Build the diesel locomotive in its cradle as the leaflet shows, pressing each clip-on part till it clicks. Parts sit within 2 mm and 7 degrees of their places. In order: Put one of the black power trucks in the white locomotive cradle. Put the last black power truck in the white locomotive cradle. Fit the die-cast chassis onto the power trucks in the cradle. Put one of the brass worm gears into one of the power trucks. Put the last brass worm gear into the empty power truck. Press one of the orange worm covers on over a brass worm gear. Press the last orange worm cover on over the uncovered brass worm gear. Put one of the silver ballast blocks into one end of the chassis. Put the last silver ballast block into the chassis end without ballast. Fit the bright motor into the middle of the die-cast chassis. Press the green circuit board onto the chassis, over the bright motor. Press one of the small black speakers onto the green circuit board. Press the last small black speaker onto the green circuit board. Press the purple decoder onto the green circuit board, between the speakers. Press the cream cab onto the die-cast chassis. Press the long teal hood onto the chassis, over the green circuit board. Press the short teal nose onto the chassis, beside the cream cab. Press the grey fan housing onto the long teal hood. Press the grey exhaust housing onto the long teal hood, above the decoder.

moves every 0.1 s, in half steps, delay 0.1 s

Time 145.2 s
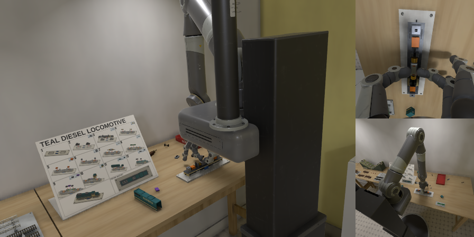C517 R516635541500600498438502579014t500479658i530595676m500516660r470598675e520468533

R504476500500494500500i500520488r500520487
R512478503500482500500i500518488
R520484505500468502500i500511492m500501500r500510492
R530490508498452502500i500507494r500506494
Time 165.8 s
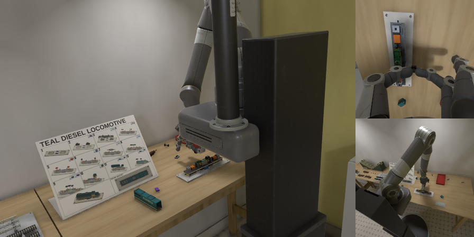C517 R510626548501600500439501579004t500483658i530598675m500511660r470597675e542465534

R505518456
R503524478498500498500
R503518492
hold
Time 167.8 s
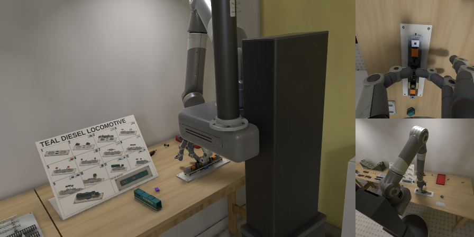C517 R511632537501600499439502579005t500483658i530594676m500511660r470594676e529466534

R500502500
hold
Rt500505497m500492496
Rt500502499m500497499
R500500500t500499500m500501500
R500498500t500498500m500502500
R500496500t500496500m500504500
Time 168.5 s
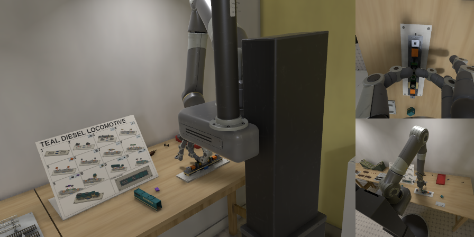C517 R511632537501600498439502579005t500483658i530594676m500511660r470594676e529466534

R500496500t500493500i500507497m500508500r500507497
R500494500t500493500i500515492m500509500r500518490
R500484500500496500500i500521488m500507500r500520489
R498476498500492500500t500498500i500519488r500518488
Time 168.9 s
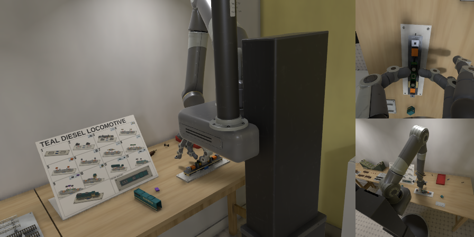C517 R511631537501600498438502579020t500476658i530604671m500520660r470606670e530465533

R494478494500478500500i500515490r500513490
R489486491500462500500i500509493r500505495
R481492489500448500500r500507494
R477494484500436502500i500503498
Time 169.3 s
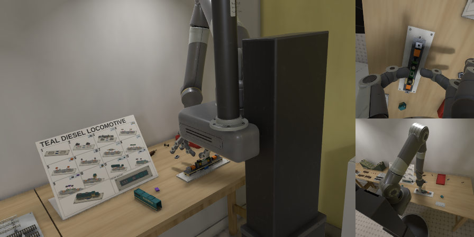C517 R510627536502600499423502563024t500475658i530623659m500522660r470618663e533462531

R477496480502430502500r500506494
R475498478502428502500r500505496e478498495
R471500478500426502500r500504496
R471500478500426502500i500501499r500503497
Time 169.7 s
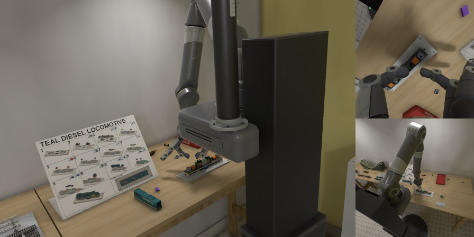C517 R504626531500600500401500514024t500475658i530624658m500522660r470622660e529461529

R471502478500426502500r500504496
R471502478500426500500
R471502478500426500500i500502498
R471504478498428502500
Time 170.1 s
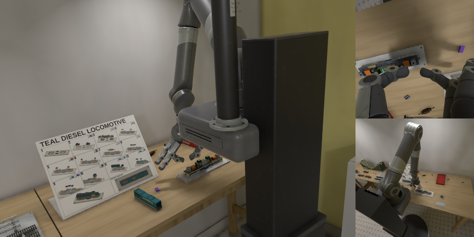C517 R498626527499600500410499457024t500475658i530623659m500522660r470622660e522461528

R471504478498428502500
R469504478498426502500e476506496
R469506478498426502500e478508499
R469506478498426502500e478510501
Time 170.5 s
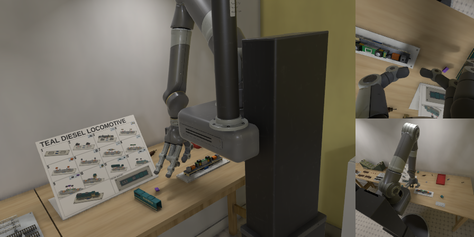C517 R491627521498600498447497415024t500475658i530623659m500522660r470622660e516462526

R469506478500426500500e482510503
R469506478500426500500
R469506478498426500500
R467506478496426500500
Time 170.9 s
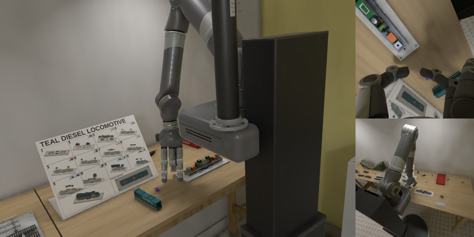C517 R484629516500600496502496400024t500475658i530623659m500522660r470622660e511464527

R469508478498426500500
R471510478498424500500
R471510478498424500500
R469512478498426500500
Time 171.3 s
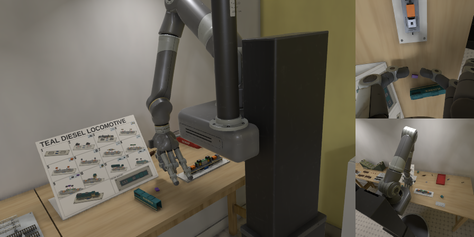C517 R478631511503600495557494418024t500475658i530623659m500522660r470622660e507468528

R469512480500426498500
R471512478500426498500
R473514478498428498500e468522496
R475516480498430498500e468524496
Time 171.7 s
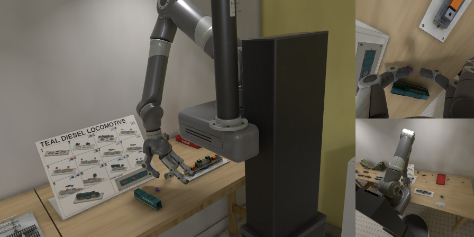C517 R471633507507600497592493462024t500475658i530623659m500522660r470622660e500472527

R479520485500438498500e464520492
R483520487502448500500e465518488
R489520489500464500500
R494520496500478500500
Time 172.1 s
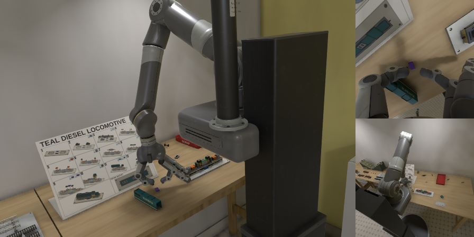C517 R467638503509600501599491505024t500475658i530623659m500522660r470622660e492477525

R498514500
hold
R500498500
R502498500500500500500
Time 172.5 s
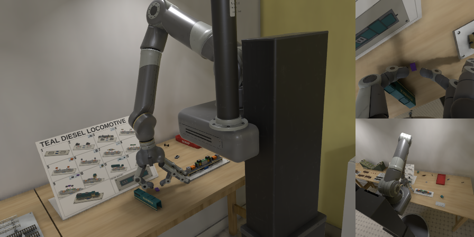C517 R467640503509600501599491512024t500475658i530623659m500522660r470622660e489480525

hold
hold
R500510500t500504500i500502498m500496500r500503497
R500518500500502500500t500505500m500495500
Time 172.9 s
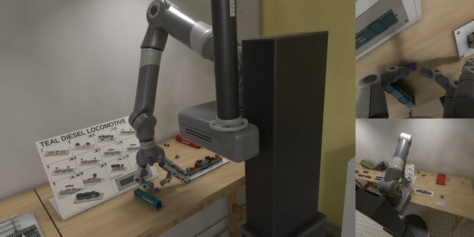C517 R467640503509600501599491512023t500475658i530623659m500522660r470622660e490479525

R500516500
R500512500t500504500m500495500
Rt500503500m500495500
Rt500503500m500495500
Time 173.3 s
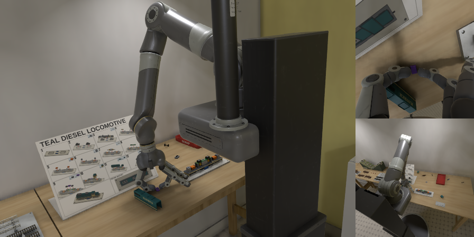C517 R467644503509600501599491511012t500480658i530622660m500516660r470621660e488482525

Rt500504500m500495500
Rt500504500m500495500
Rt500500499m500499500
Rt500501498i500502498m500496497r500503497
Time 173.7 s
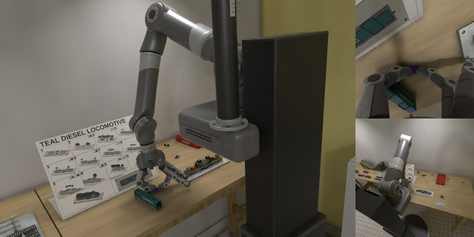C517 R467644503509600501599491511007t500483659i530622660m500513661r470621660e488482525

Rt500504497i500498501m500492495r500499501
Rt500506496i500494505m500490494r500495504
Rt500506497i500493506m500491495r500493506
Rt500507497i500494504m500490495r500492506
